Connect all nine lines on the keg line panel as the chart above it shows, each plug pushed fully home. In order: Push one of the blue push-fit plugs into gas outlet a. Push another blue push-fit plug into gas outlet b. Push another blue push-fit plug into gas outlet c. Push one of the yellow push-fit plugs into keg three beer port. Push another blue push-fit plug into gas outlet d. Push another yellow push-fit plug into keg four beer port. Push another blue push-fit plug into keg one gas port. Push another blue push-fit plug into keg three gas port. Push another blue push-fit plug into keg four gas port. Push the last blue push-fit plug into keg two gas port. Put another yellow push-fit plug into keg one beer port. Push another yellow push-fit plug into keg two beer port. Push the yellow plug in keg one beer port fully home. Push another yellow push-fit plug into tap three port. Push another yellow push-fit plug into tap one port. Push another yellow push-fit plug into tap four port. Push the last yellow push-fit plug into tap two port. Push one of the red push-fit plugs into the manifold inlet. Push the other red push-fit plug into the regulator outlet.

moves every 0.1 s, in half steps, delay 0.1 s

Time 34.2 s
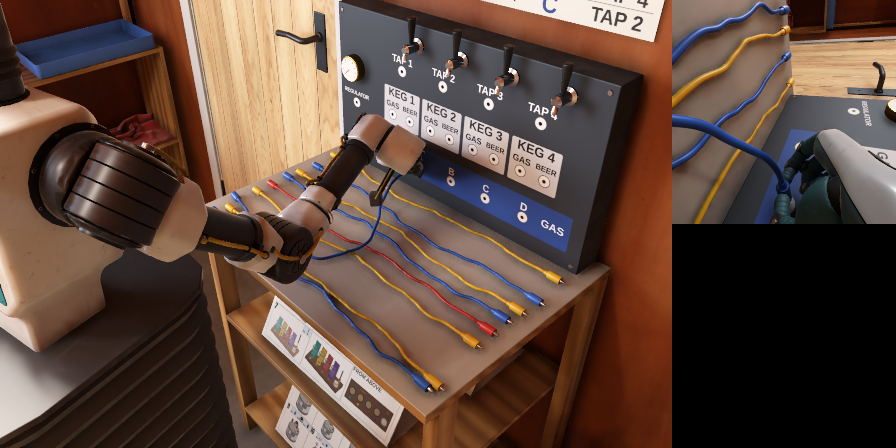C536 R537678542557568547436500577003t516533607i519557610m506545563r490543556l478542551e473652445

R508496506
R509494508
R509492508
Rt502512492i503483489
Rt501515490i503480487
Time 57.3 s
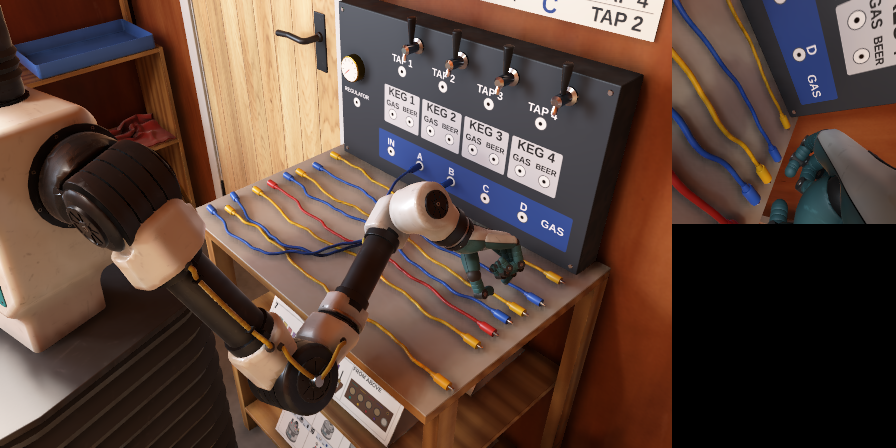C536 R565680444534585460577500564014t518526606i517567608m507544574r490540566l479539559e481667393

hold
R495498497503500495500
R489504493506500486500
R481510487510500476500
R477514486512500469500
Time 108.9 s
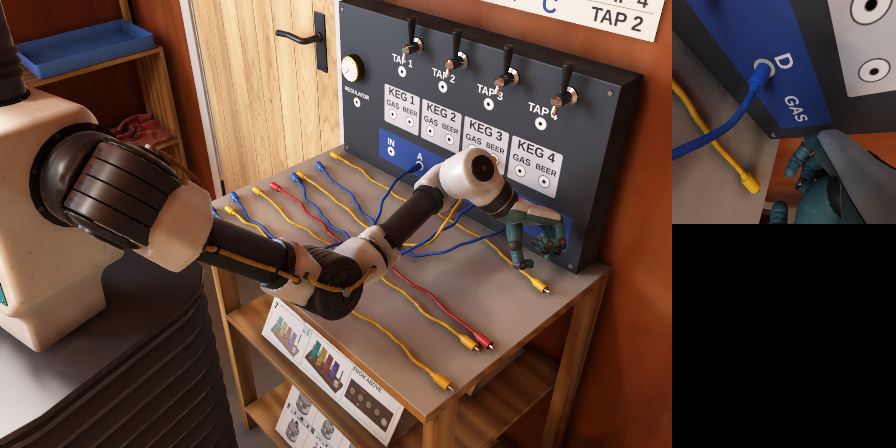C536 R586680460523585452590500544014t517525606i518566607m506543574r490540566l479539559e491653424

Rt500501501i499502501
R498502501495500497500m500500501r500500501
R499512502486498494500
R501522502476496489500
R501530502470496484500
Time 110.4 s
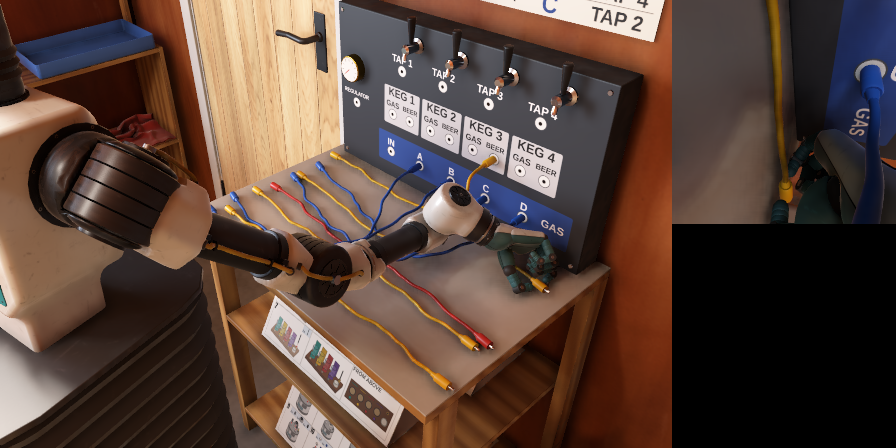C536 R588693460538562431588500548014t516526606i517568608m506543574r490540566l478539559e487653431

R498496499t501505500
R498494499i501495500
Ri501495500
Ri500495500
Rt500501500i500495500
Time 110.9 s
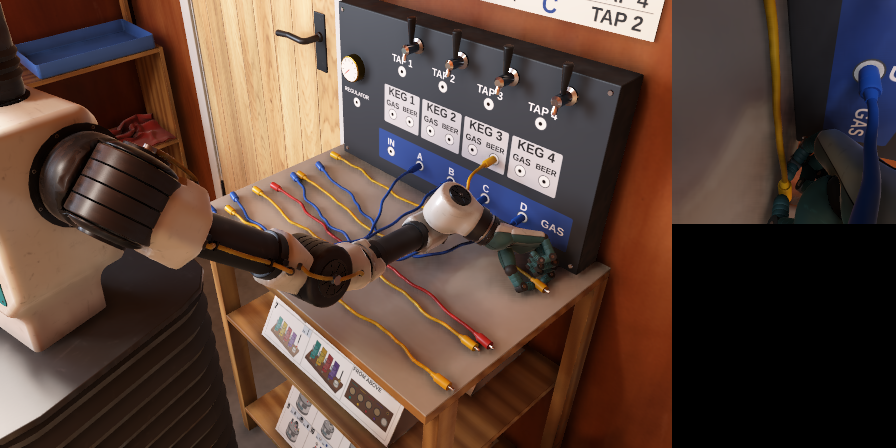C536 R588693460537562431588500548006t517531607i518562608m506543574r490540566l478539559e487653431

R498496499t500503500i500495500
Ri500499500
Rt501502498i501497498m500500499r500500499
Rt501505497i501494496m500500497r500500497l500500498
Rt501505497l501500497
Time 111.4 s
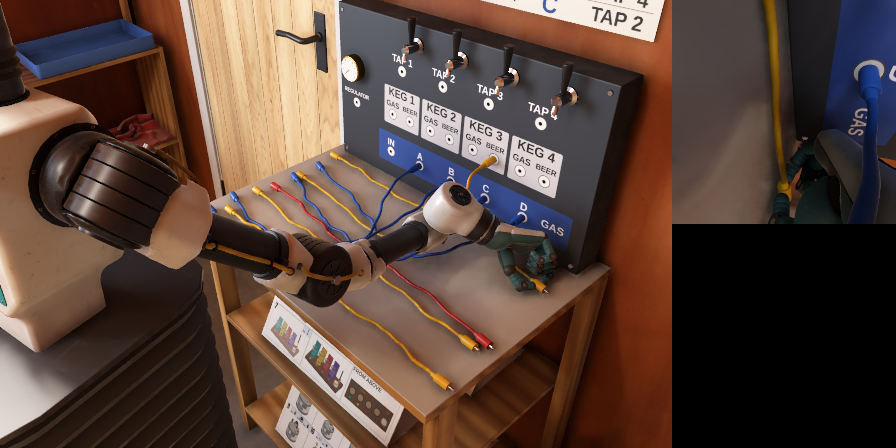C536 R588693460537562431588500548003t518533606i518558608m506543573r490540565l478539559e487653431

Rt500502498i500496498m500500497r500500497
Rm500500497r500500497l501501498
Rm500500497r500500497l500500498
Rt500502499i501496498m500500497r500500497l500500498
hold
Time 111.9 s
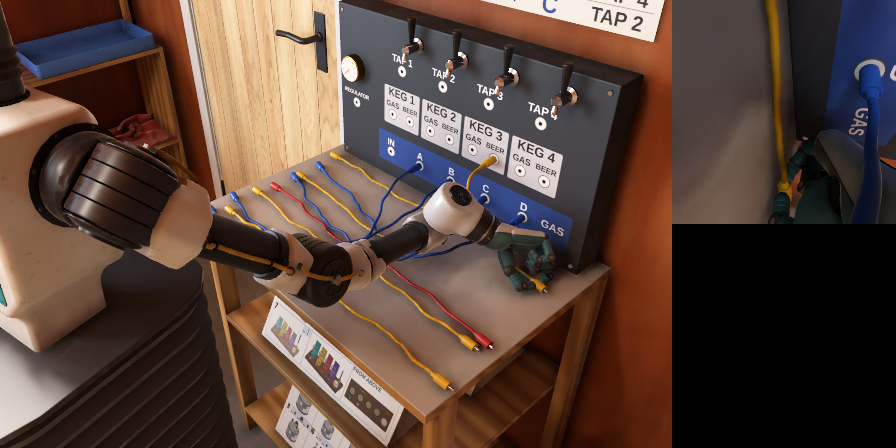C536 R588693460537562431588500548003t518533606i518558608m507544569r490540561l479540555e487653431

R498486499t500504498i501494497m500500497r500501497l500501498
R498466499t500505497i501493496m500500497l500501498
R498446499499494498500t500507496i501491496l500501498
R496438501500482500500m500501498r499501498l500501498
R494444500500468500500
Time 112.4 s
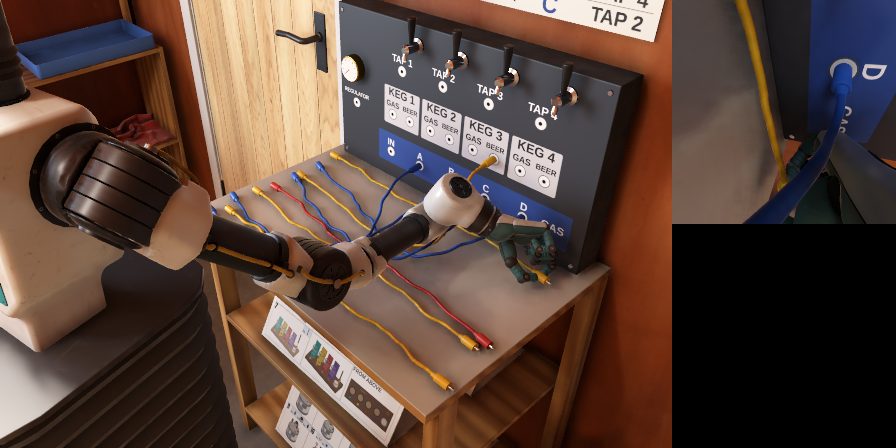C536 R588685460541562433585500552003t518533606i518558608m507544564r490541557l478541552e487655428

R492452500502456499500
R492462500500450500500t501508496i502491495m500501499r500501499
R492464502501450502500t500510495i502489494
R495466504501450502500t501512494i503488493r500501499
R493466504502450501500t501514493i503486492
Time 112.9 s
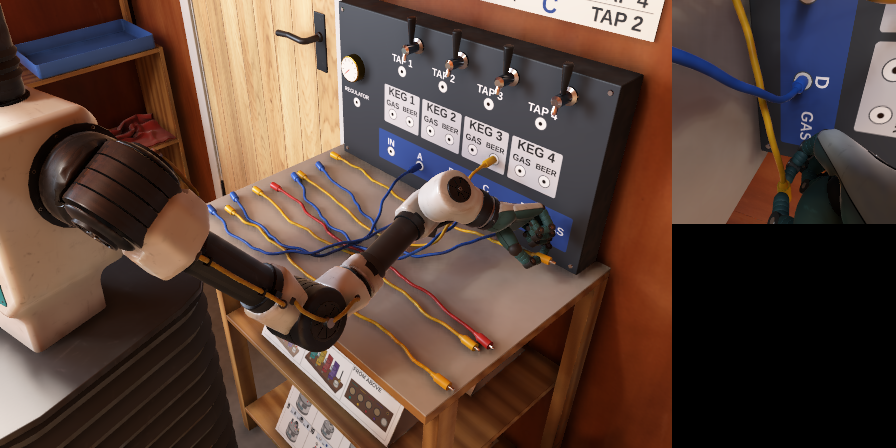C536 R587677461561562451562501579004t518533607i518558608m507545563r490542556l478542551e485661417

R492466502502448501500t501515492i502485491
R494464500501448502500t502516491i500484490
R494464502501450502500
R491466505501450502500t502517490
R488466510501450502500
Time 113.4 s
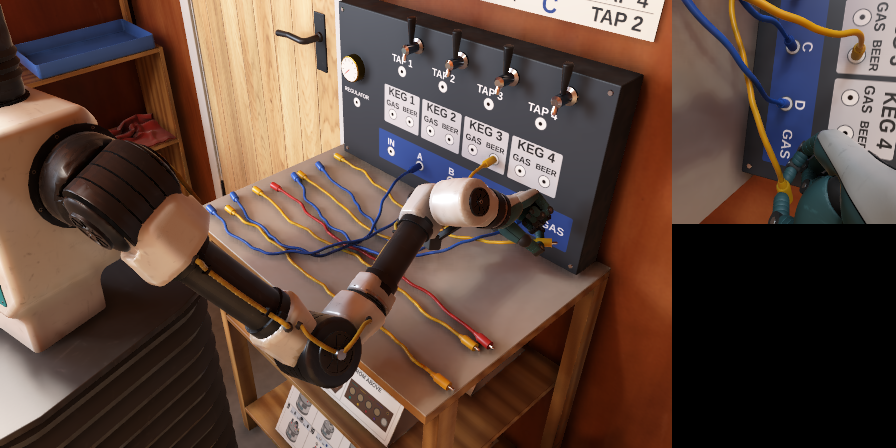C536 R587669463575563482523500597003t518533607i518558608m507545563r490543556l478542551e490661399

R485464513501448502500
R482462518501448502500
R478464523501450502500
R476464530501450502500
R475462535501448502500
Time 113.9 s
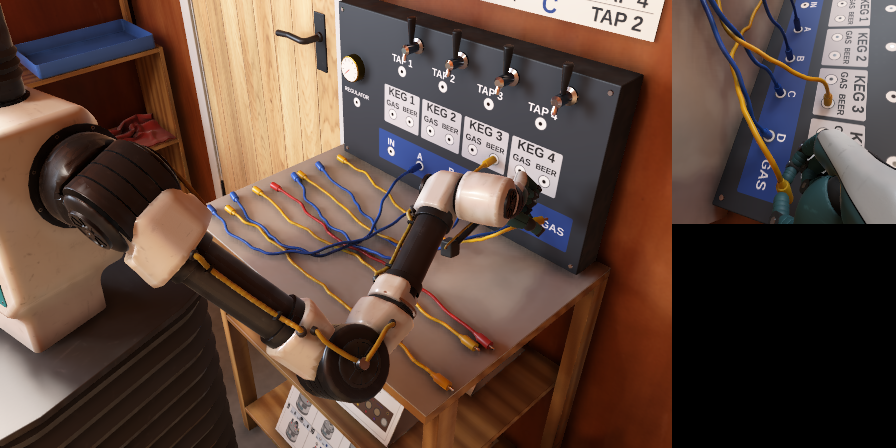C536 R583662469576564515480501598003t518533607i518558608m507545563r490543556l478542551e498653386

R486462538501450502500
R501466539501452502500
R519474542501456502500
R527486542501462502500
R522496533501472502500
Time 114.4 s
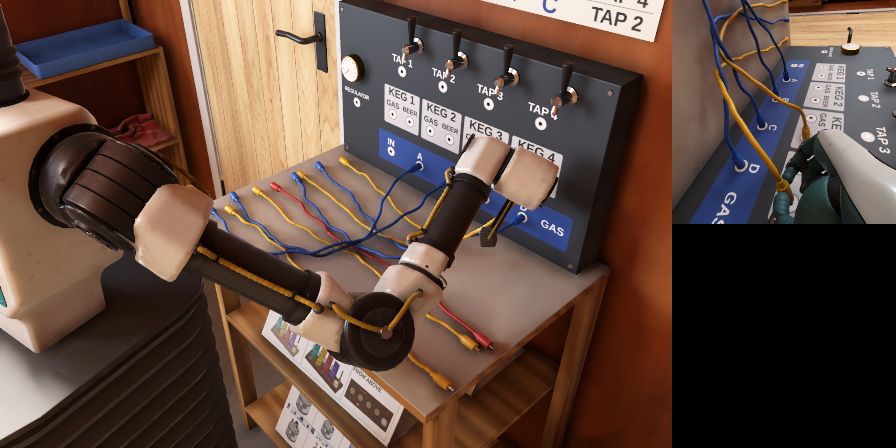C536 R582655480563564544443500582003t518533607i518557609m507545563r490543556l478542551e506645391

Rt501515491i503485491
R499496502t501511493i503489493
Rt500507495i501492495m500500499r500501499l500500499
R498494499i500492495
Rr500501500
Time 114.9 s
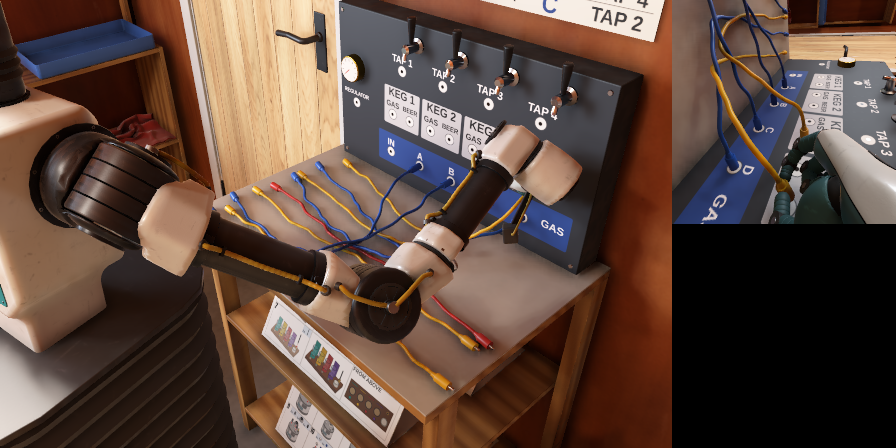C536 R584655483559564549436500577003t517534606i520558609m507545562r490543555l478542551e509641399

Rt501507496
hold
hold
hold
hold
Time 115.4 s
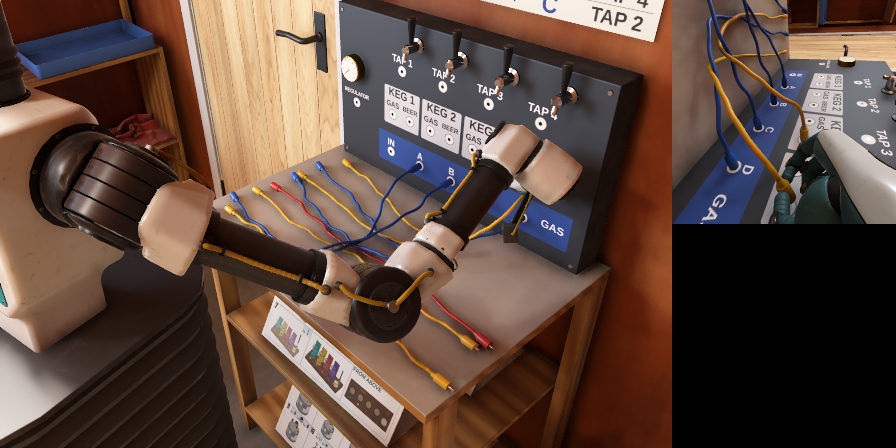C536 R584655483559564549436500577003t517534606i519558609m507545562r490544556l478542550e509641400

hold
hold
hold
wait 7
R498498499
R502502499495500504500t502510495i502488493m500500501l501500501
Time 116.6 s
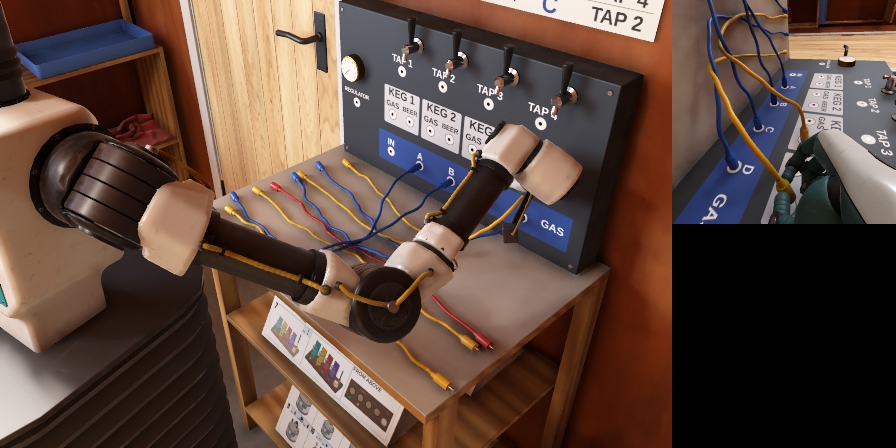C536 R584655483559564549436500577003t517534606i519558609m507545562r490544556l478542550e509641400

R504506501490500509500t502511494i502487492
R503502503492500509500
hold
R501496502
R501494504
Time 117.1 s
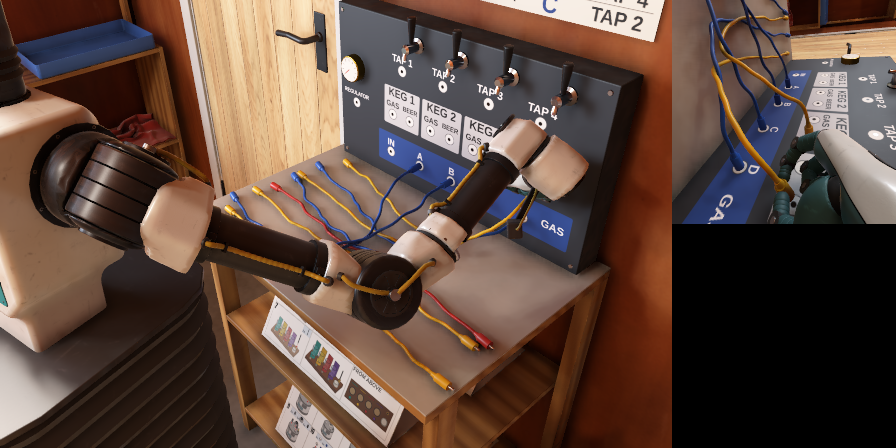C536 R585657484556569546436500577002t518534606i523557608m507545563r490544556l478542551e510639404

R504494507
R506494507
R506488507
R506482505
R506480505t502513493i498486490
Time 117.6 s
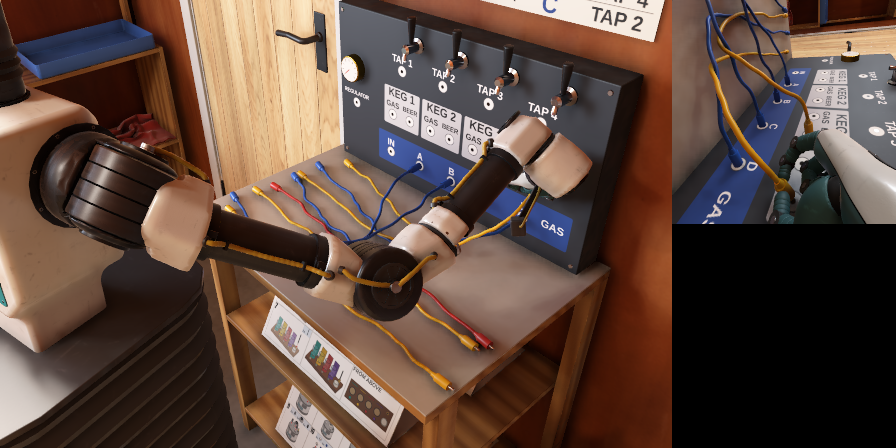C536 R587656485555569546436500577002t518534606i523557608m507545563r490544556l478542551e510637407

Rt502516491i499483488
Rt502519489i500481486
Rt503521487i503479485
Rt502524485i505477483
Rt502525483i505477482
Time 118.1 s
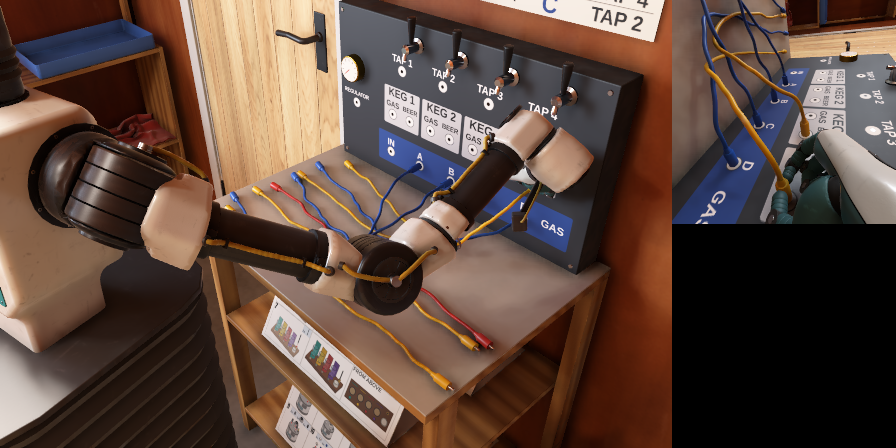C536 R587655486555569546436500577003t520534607i519558608m507545563r490544556l478542551e511636408

hold
Rt501525483
hold
R506492498499498498500
R510490497500492500500
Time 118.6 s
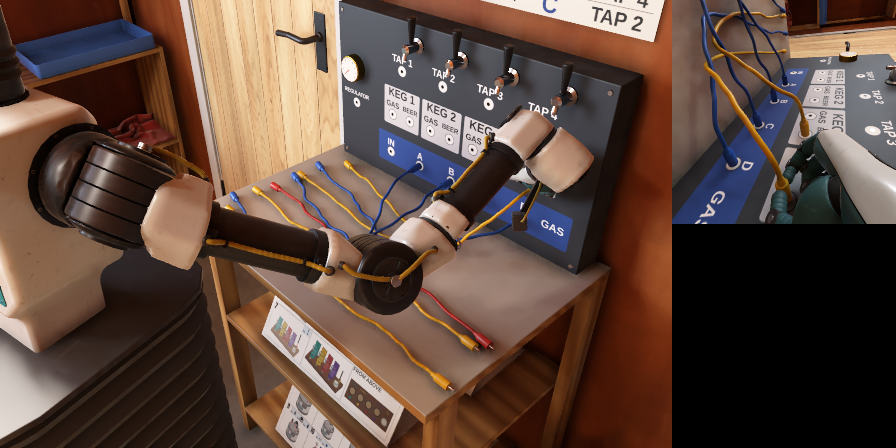C536 R587655486555569546436500576003t521534607i519558608m507545563r490544556l478542551e511636409

R510490499507490504500
R513490500515490508500
R513490500521494513500
R511490501521496513500
R509492503508496506500
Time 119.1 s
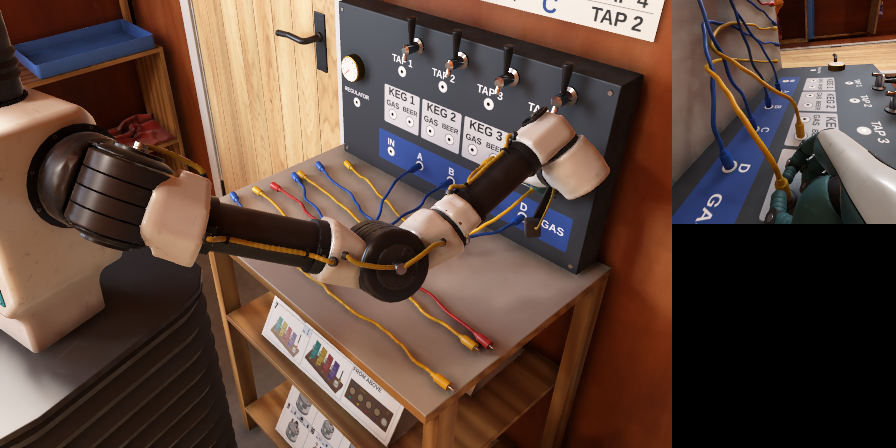C536 R588654486547568556430491571003t522534607i519558608m507545563r490544556l478542551e513631410

R510492505494496493500
R511492507485496484500
R511492509482496482500
R513492509486496488500
R513494509
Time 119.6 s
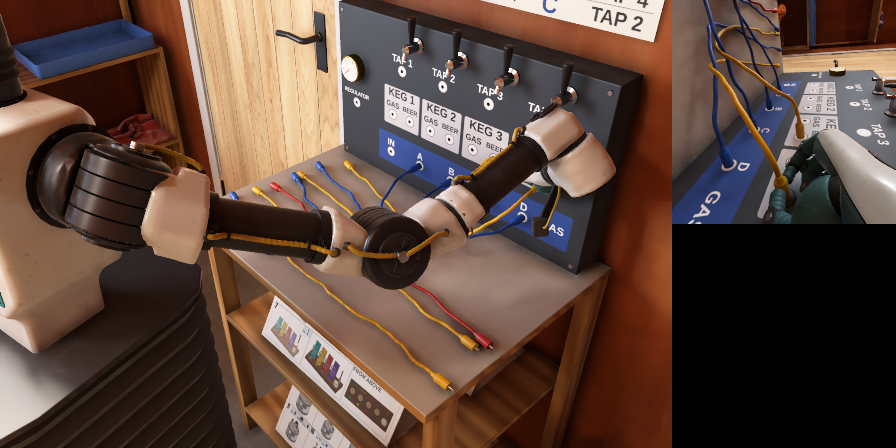C536 R589654486548569554426498568002t523534606i518558608m507545563r490544556l478542551e514627415

R510494505497498497500
R507496504499500498500
hold
hold
R502496499499510498500
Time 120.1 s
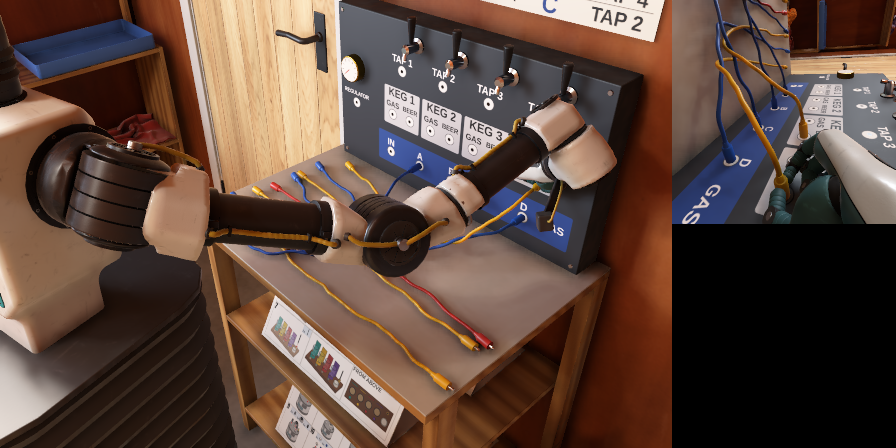C536 R589654487548569554425500566002t523535606i518558608m507545563r490544556l479542551e514626416

R497496497499516498500
R494496493500514500500
R494496493
R494496493
hold
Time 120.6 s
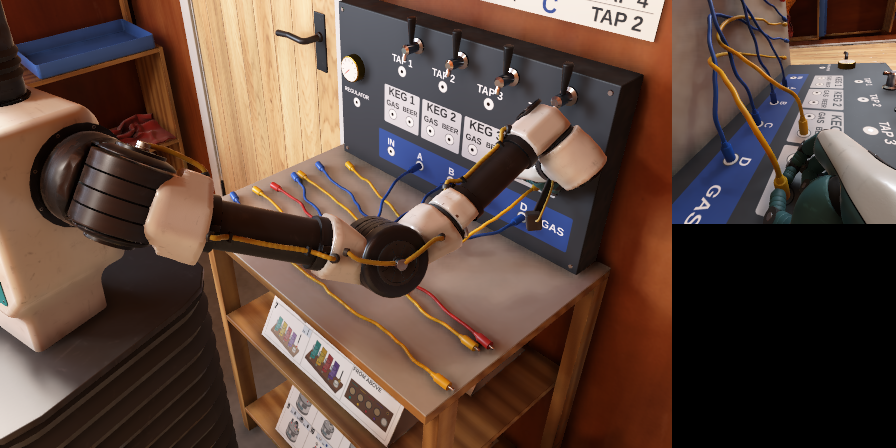C536 R589654487552569550430500572002t523535607i518558609m507545563r490544556l478542551e513632412

hold
R497496497t499519487i504481486
R499496498t499507496i501493496
R499494498t500499500i500501500
R499490496t500496501i499503500
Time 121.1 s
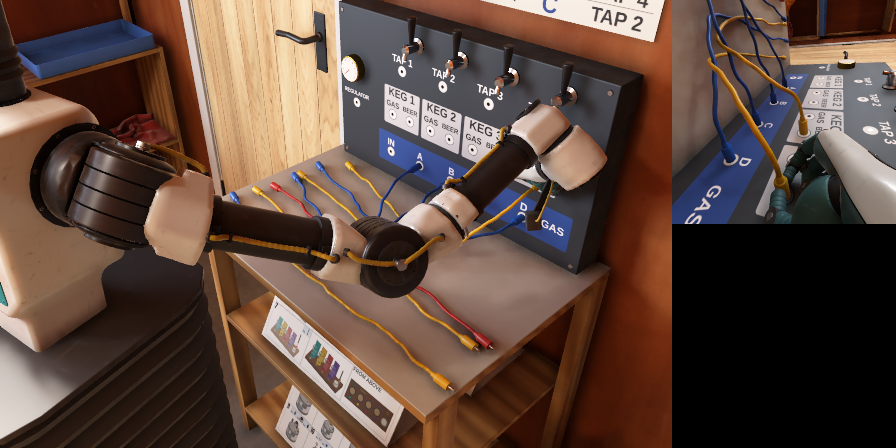C536 R589654487552569550431500572002t522535607i518558609m507545563r490544556l478542551e513632412

R491474490t500494501i499505500
R478460482500502500500t498490501i499509499m500499505r500498503l500498504
R457456469498508501500t496494500m500498507r500496504l500499503
R438464460497516503500t496498499i500504499m500498507r500499504l500498506
R424490456495528506500m500500506r500498504
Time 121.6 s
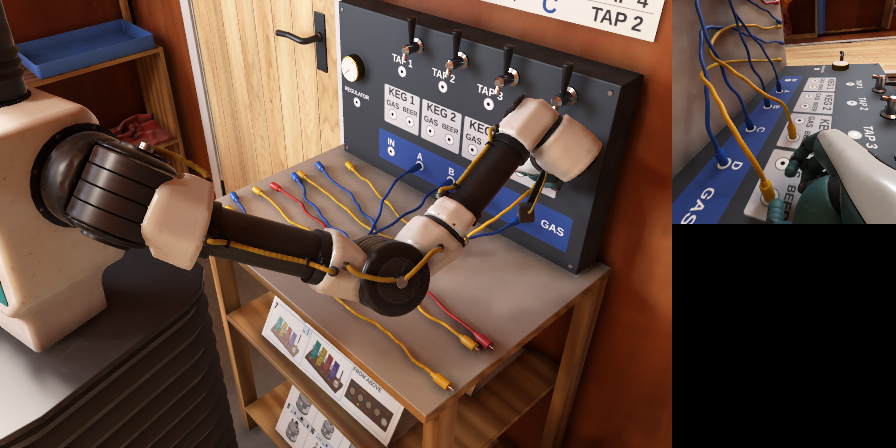C536 R585648482554570547433501575016t520525608i517568608m507544568r490541559l478540554e512634406

R416520456494538508500i500499500m500500504r500500506l500500503
R412540458495544510500i500499500m500500503l501500502
R410544458495546512500t499500500r500500502l501500502
R412544458498546513500r500500501
R412544458498546513500
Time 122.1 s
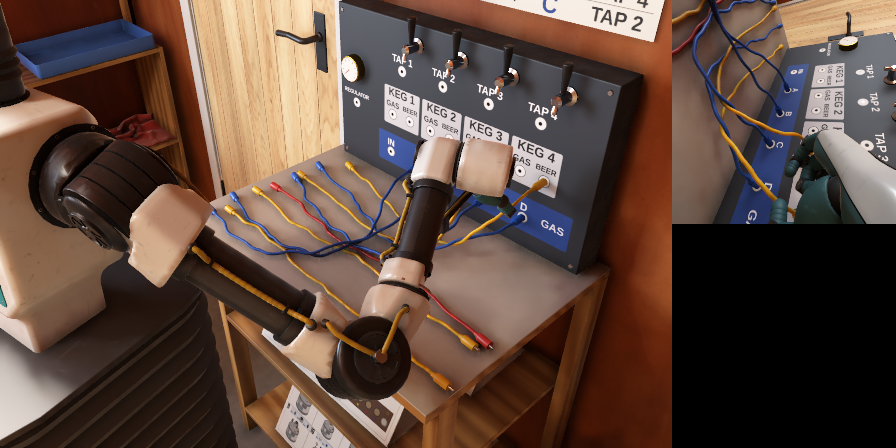C536 R562656469561576522466500594014t517526607i517568608m507543574r490540565l479539559e502647376

R413544455498546513500r500500501
R413544455498546513500
R413544455500548513500
R413544455500548513500
R416544456500546513500
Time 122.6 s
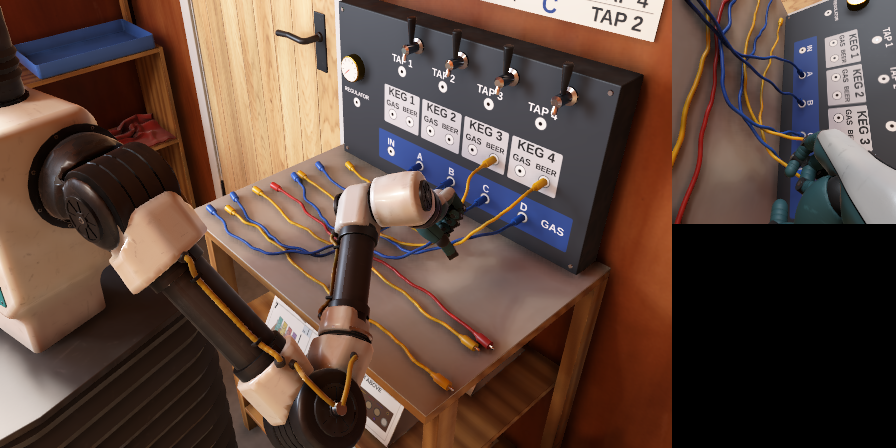C536 R544666458557582500501499600014t517526607i517567608m507543574r490540566l479539559e490655368

R420542457500544513500
R433534466501536510500
R448526474500528506500
R471514486499516504500
hold
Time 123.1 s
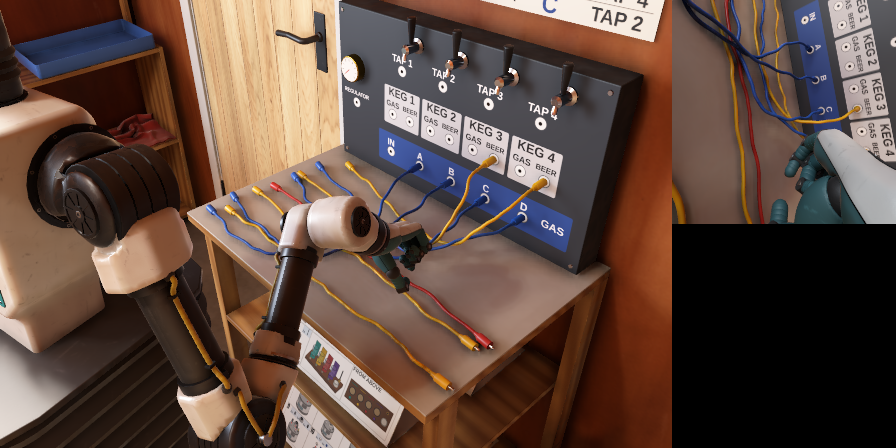C536 R527675448548587485531499595014t517526607i517567608m507543574r490540566l479539559e465671373

hold
hold
hold
hold
hold
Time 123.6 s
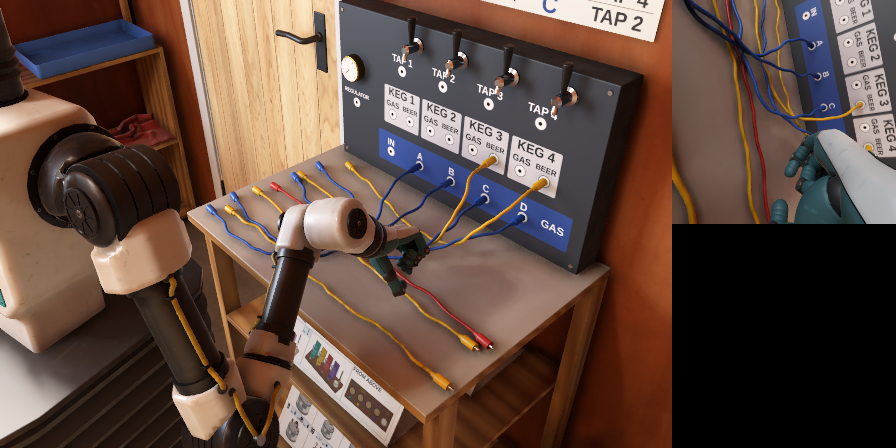C536 R527676448547587484532500595014t517526607i517567608m507543574r490540566l479539559e462672374

R497498503
R499500504
hold
R499498502
hold
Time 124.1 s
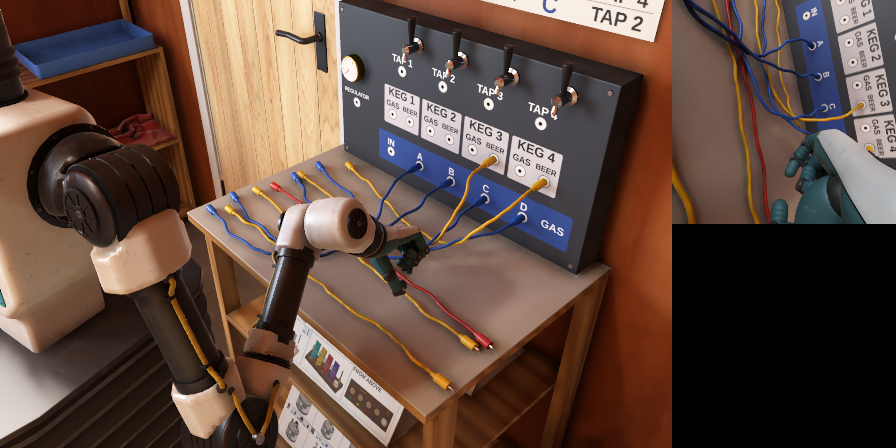C536 R527676448547587484532500595014t517526607i517567608m507543574r490540566l479539559e462672375

hold
R498496501 B501502501
B503509506
B507519513
B510531520
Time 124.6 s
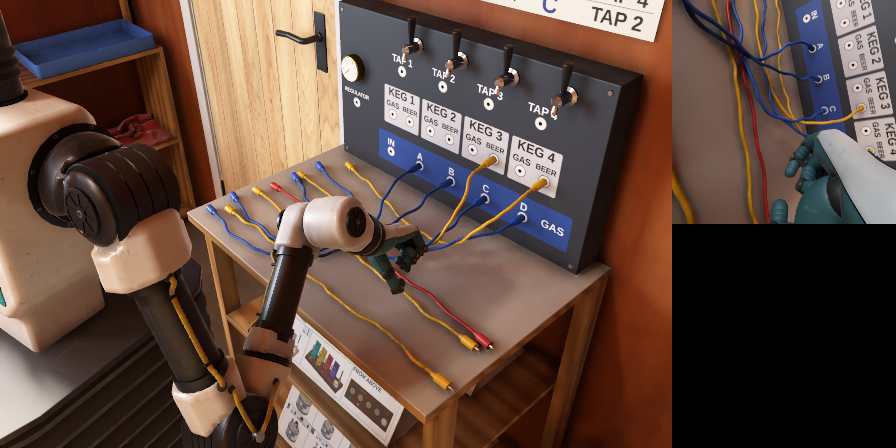C536 R526676450547587485531500595014t517526607i517567608m507543574r490540566l479539559e461672377

B514541526
B517551532
B519558537
B520563541
B521566543
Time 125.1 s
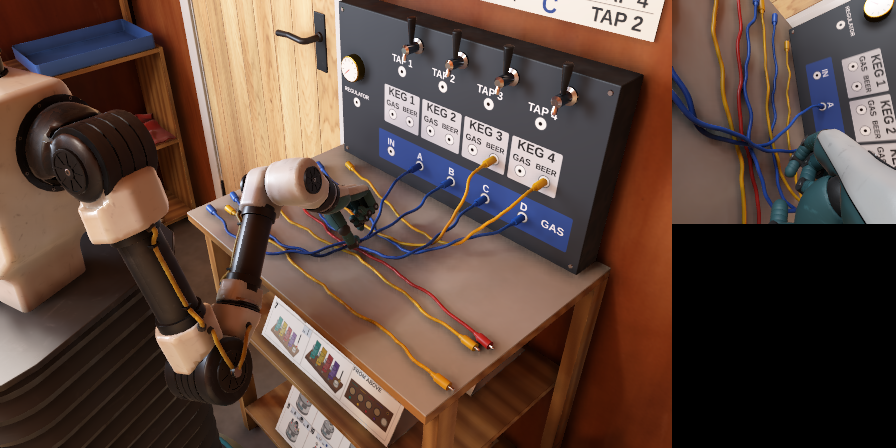C536 R502676489548587491519500598014t517526607i517567608m507543574r490540566l479539559e447673409

B521567543
B521566543
B520564542
B519559538
B517552533
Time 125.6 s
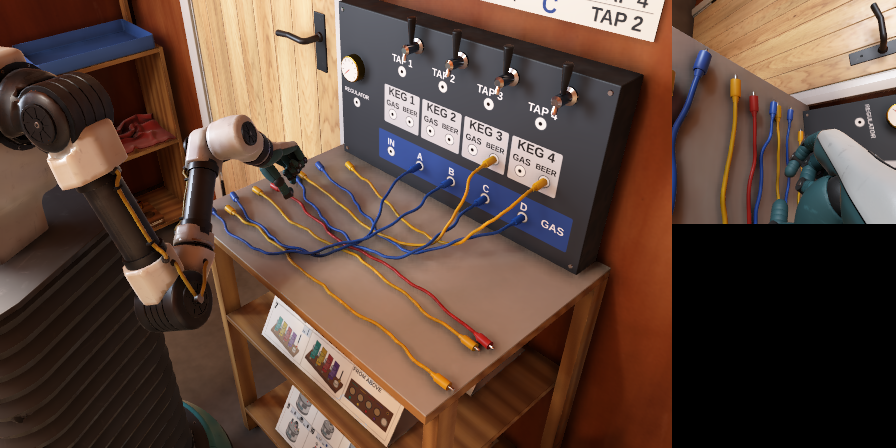C536 R468676531549587498505500600014t517526607i517567608m507543574r490540566l479539559e426672443

B514543528
B511534522
B508523515
B504512508
hold
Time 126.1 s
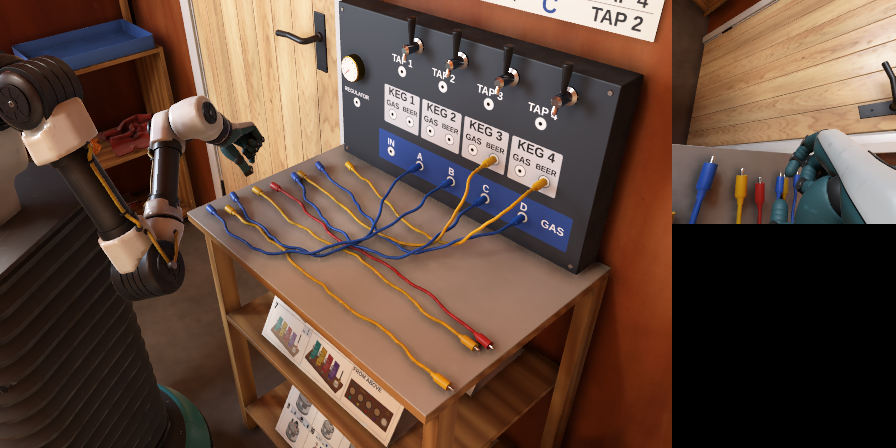C536 R450676549550587501498500600014t517526607i517567608m507543574r490540566l479539559e415672457

hold
hold
hold
hold
hold
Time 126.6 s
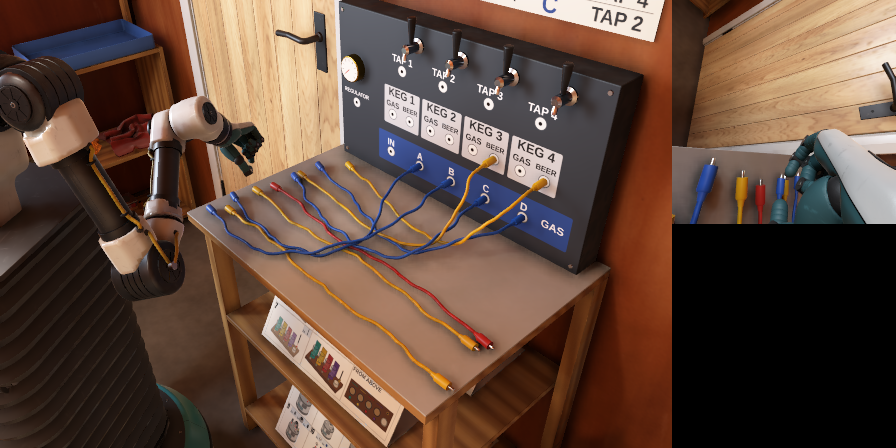C536 R451676548549587501498500600014t517526607i517567608m507543574r490540566l479539559e415672457

hold
hold
R498496501
R498484501e503488497
R496466501e501472498
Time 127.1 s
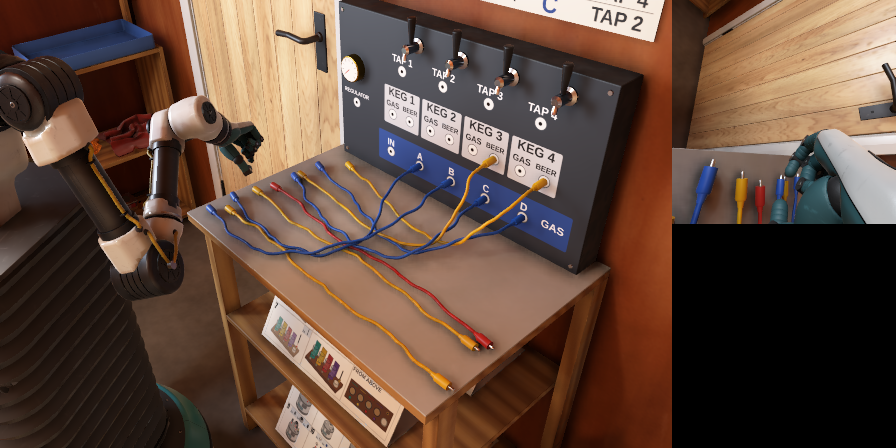C536 R450675548549587501498500600014t517526607i517567608m507543574r490540566l479539559e414672458

R498448501502500499500e502456499
R496440499e502450501
R498442499e502450501
R498448501e500452500
R498456501e498454499
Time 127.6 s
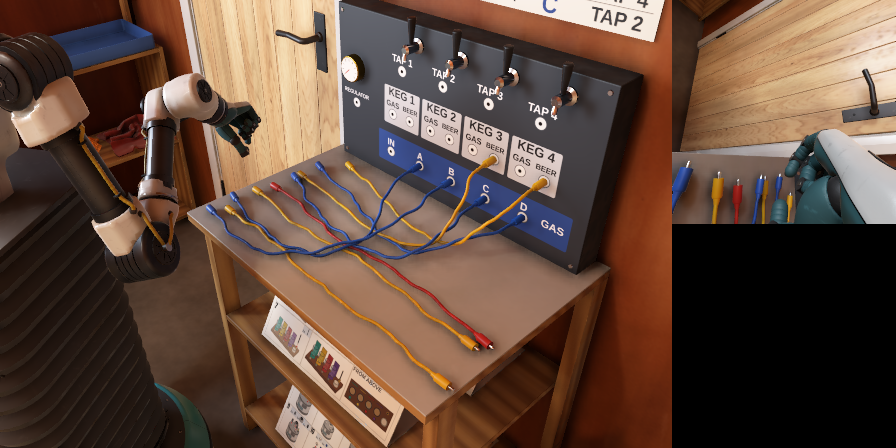C536 R450663548549587502498499600014t517526607i517567608m507543574r490540566l479539559e414663459

R498456501e498454499
R496456501e498454499
R498458501e497454497
R498468501e493454492
R498484501498500501500e495470491
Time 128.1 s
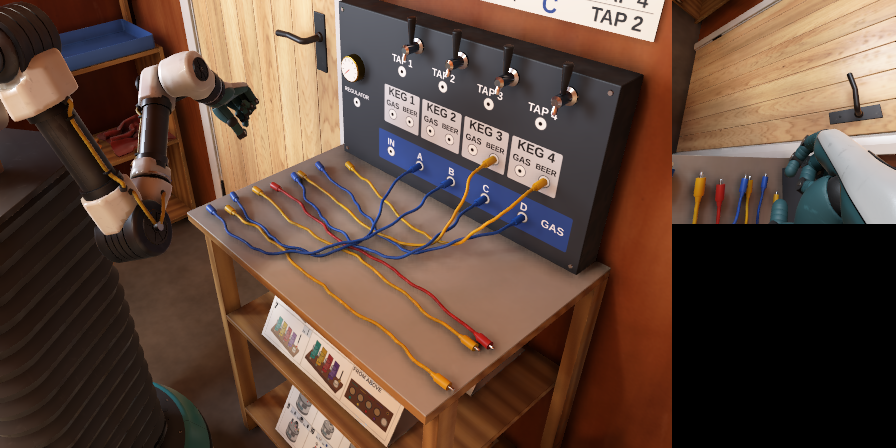C536 R450653548549587502498499600014t517526607i517567608m507543574r490540566l479539559e413652459

hold
hold
R498498501
hold
hold
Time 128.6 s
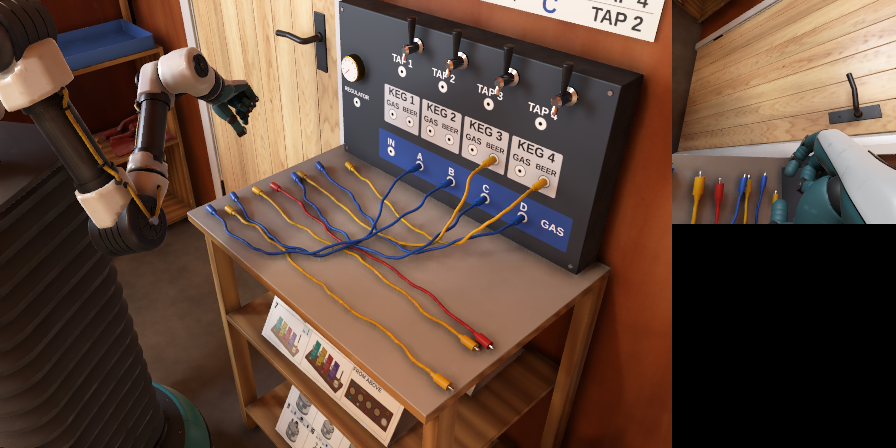C536 R450653548549587501498500600014t517526607i517567608m507543574r490540566l479539559e411649458

R494502495499506504500
R490510488501512510500
R486522481502520520500
R482528476504526526500
R481532472503532530500
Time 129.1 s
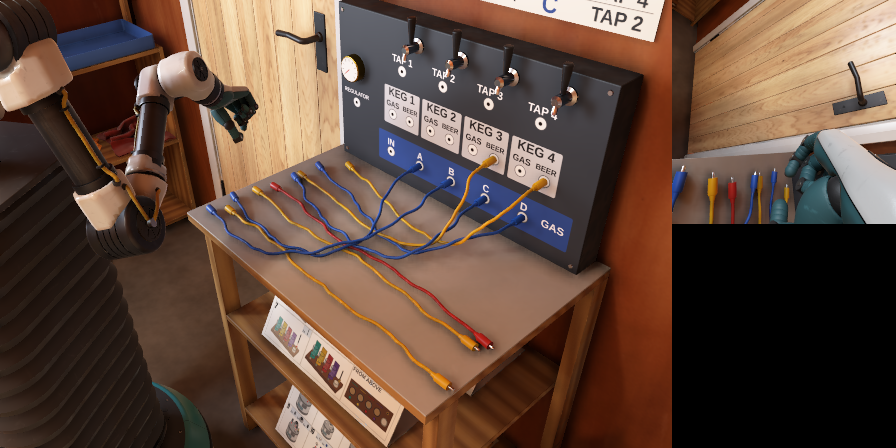C536 R448656545540591497507500600014t517526607i517567608m507543574r490540566l479539559e411649456

R480532468505534530500
R478534469507534531500
R478536469509534531500
R478536469511534530500
R478536469513534529500
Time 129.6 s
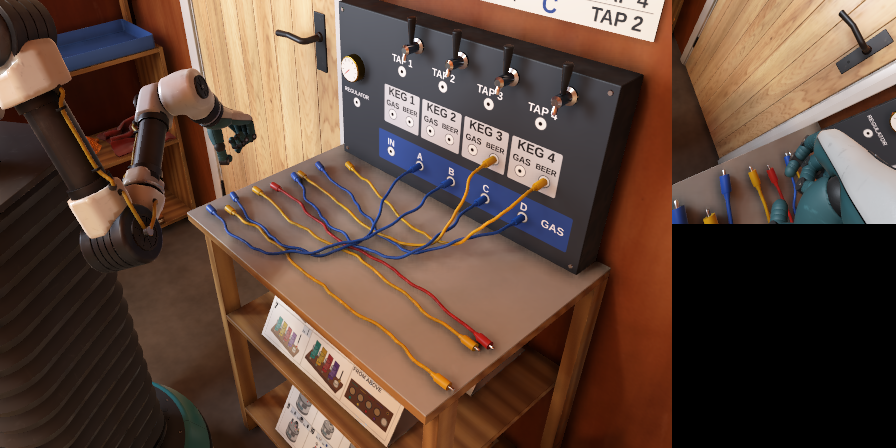C536 R443666537514599495535500594014t517526607i517567608m507543574r490540566l479539559e413646446

R478536469515534529500
R478536469517534528500
R478536467519534528500
R478536469521532527500
R480536468520532525500
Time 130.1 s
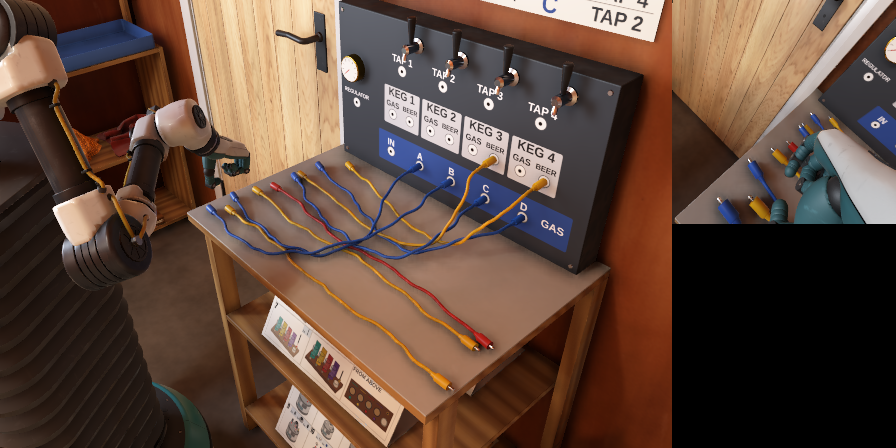C536 R437676529488599510563500578014t517526607i517567608m507543574r490540566l479539559e414638426

R481534472519530521500
R483526478517526516500
R485520486514518511500
R491510492508510506500
R496502499503504503500
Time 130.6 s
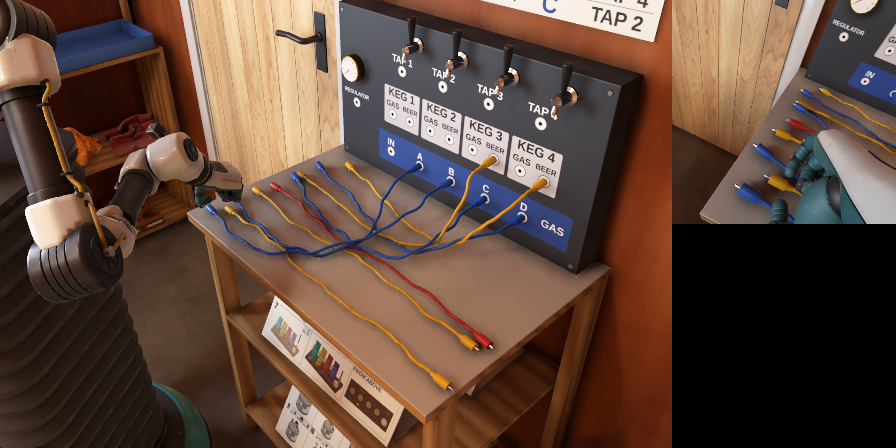C536 R433682524479594526576500565014t517526607i517567608m507543574r490540566l479539559e407635417

R499498502
hold
hold
hold
R490512509503504503500
R484526517509506508500
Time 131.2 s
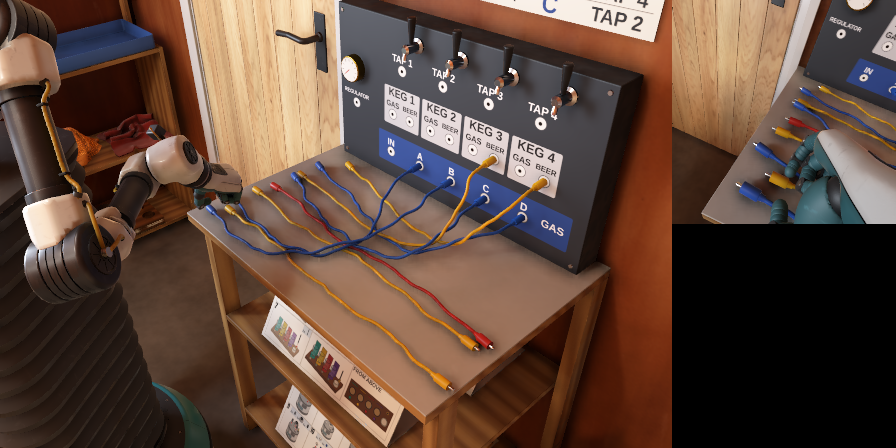C536 R433682524478594526577500564014t517526607i517567608m507543574r490540566l479539559e408634417

R476540524514508512500
R473542523516506512500
R474538512511502509500
R482528501505496503500
R486522494502490499500
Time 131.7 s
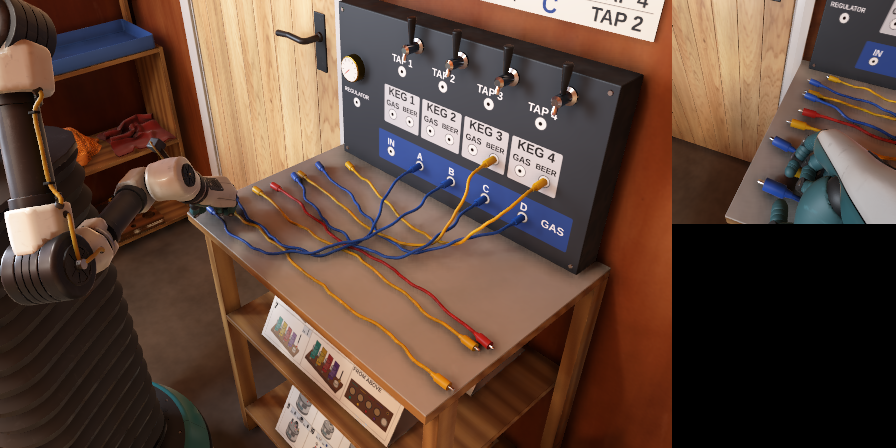C536 R428691528472589536580500561014t517526607i517567608m507543574r490540566l479539559e395640420

R485518492500490500500
hold
R496502499500498500500
hold
hold
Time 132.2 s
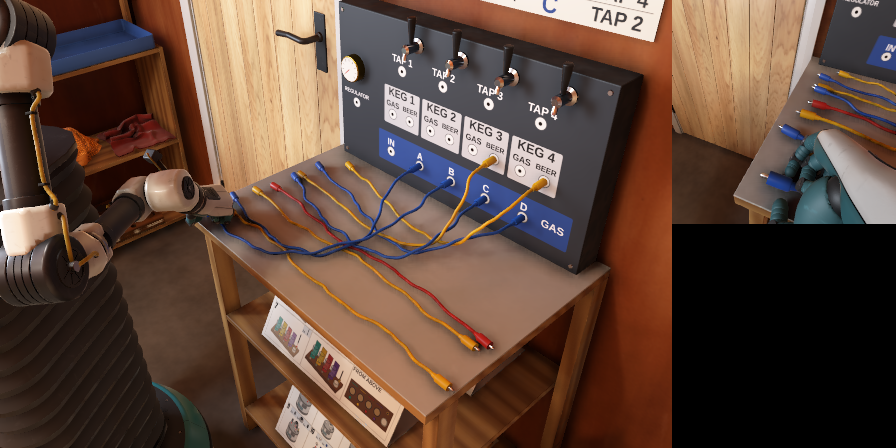C536 R425694527470589535576499565013t517527606i517567608m507543574r490540566l479539559e394639419

hold
R498498501t500504500i500495500
R499496502
R499496502t500504500i501495500
Ri501495500
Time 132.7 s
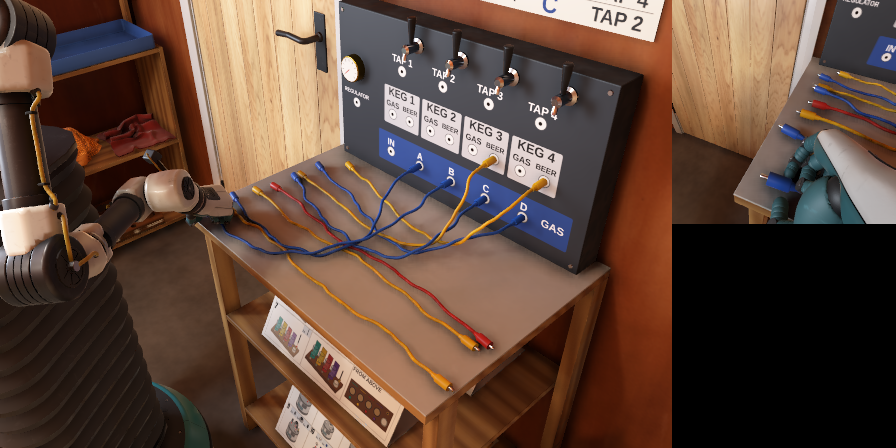C536 R425694527470589535576500565009t517529606i518564608m507543574r490540566l479539559e394639419

Rt500502500i501495500
Rt500502500i500495500
Rt500503500i500495500
Rt500500499i500498499
Rt500505498i501494497m500500498r500500498l500500499
